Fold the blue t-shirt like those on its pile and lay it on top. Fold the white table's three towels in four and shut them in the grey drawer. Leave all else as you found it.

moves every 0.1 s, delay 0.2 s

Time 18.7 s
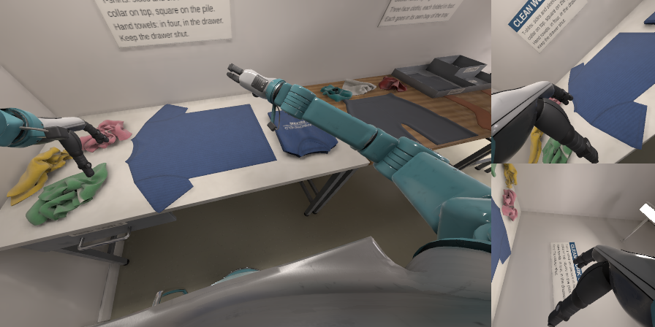C550 R502568391481550584420443516096t515488623i521606624m504606625e591569310 L404576321501600500526499403096t515512623i521394624m504394625e380567244 E485552

R530551491466523507500e501504497
R527545486470521505500
R524539484473519504500
R520532483476516503500
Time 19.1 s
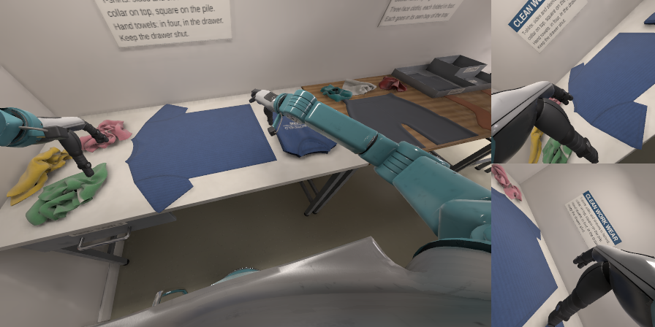C550 R517594390496588548442459570096t515488623i521606624m504606625e592571308 L404576321501600500526500403096t515512623i521394624m504394625e380567244 E485552

R516527483480514502500
R513521485484512501500
R510515487488509500500
R507510490491506500500
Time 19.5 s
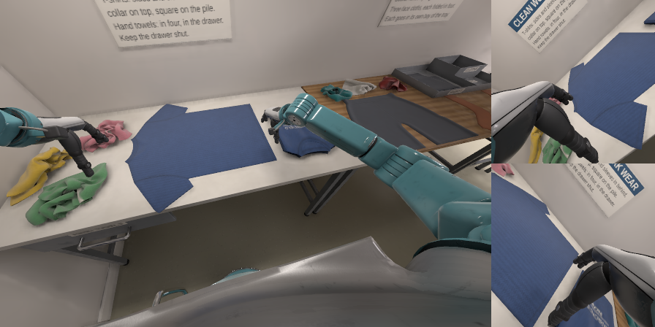C550 R526609381499599515463486592096t515488623i521606624m504606625e592573307 L404576321501600500526499403096t515512623i521394624m504394625e380567244 E485552

R504506494494504500500
R502503498
hold
hold
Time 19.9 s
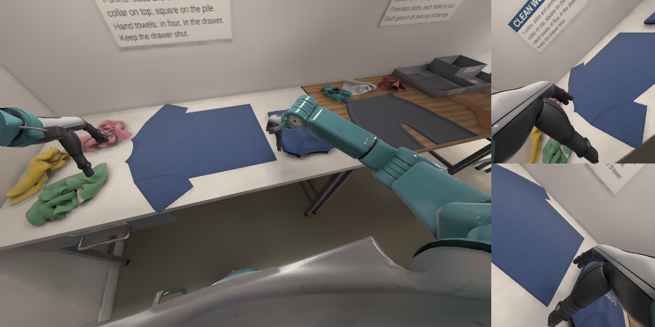C550 R529614377500600500473500596096t515488623i521606624m504606625e592574306 L404576321501600500526499403096t515512623i521394624m504394625e380567244 E485552

R500503500t500501501i500499501m500498500 L502509500t500499500i500501500m500502500
R501507501t500507501i500493501m500493500e501499500 L504519500t500493501i500507501m500507500
R501512501t500511501i500488501m500488500 L506530500t500489501i500512501m500512500
R502515502t500514501i500486501m500488500 L508538500t500486501i500514501m500512500
